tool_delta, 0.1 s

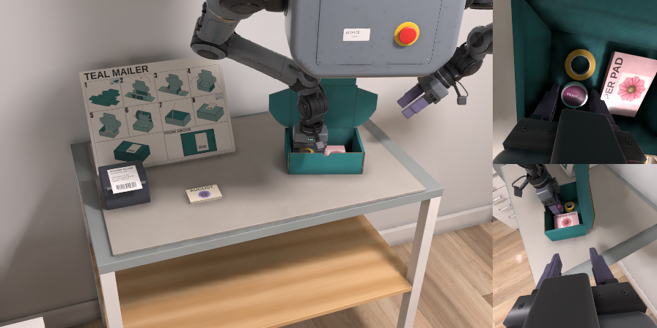R 464 840 1588, -71 71 0, 0 0 100, 55. L 184 990 1528, 0 99 14, 100 0 0, 59. Base. Camera 1016, 0 55 84, 100 0 0

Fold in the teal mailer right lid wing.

R504519507501514501500 L500500502500500500500 B500500500
